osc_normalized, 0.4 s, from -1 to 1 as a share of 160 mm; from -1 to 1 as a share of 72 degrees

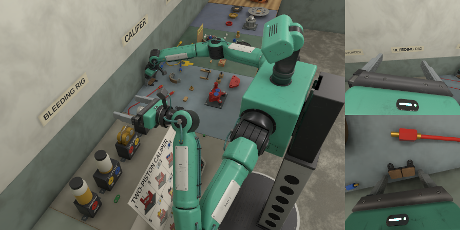R 862 -206 15, 31 1 -95, -3 100 0, 88. L 444 438 499, 99 9 -7, 7 -97 -22, 110. Base. Camera -42 897 1099, 40 -58 -71, -86 -51 -6

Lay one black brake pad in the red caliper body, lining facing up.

[0.000, 0.004, -0.001, 0.000, 0.000, 0.000, 0.10, 0.000, 0.000, 0.000, 0.000, 0.000, 0.000, -1.00, 0.000, 0.000, 0.000]
